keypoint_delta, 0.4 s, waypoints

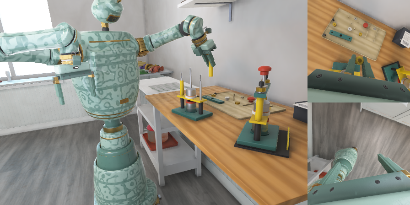R -288 161 692, 1 100 0, -68 0 -73, 110. L 273 109 976, 45 86 23, 48 -1 -88, 19. Base. Camera 1241, -2 28 96, 100 7 0

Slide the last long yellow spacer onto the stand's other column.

R500500500500499501500500501 L453459457493501517496501501 B500500500
